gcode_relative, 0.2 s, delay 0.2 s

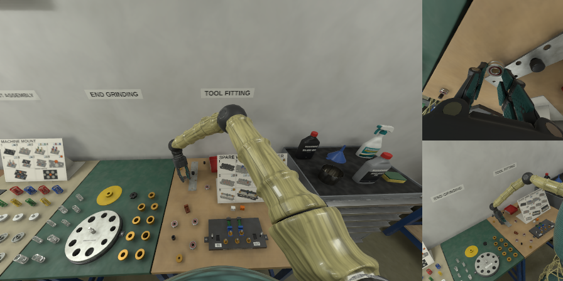R 790 -43 937, -41 -11 -91, 25 -97 0, 33. Base. Head -17 36. Camera 135 -27 1697, 78 -24 -58, -29 -96 0

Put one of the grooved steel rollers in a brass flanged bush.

G91 G1 X-49.4 Y-15.5 Z4.4 A0.0 B0.0 C0.0 S23.2
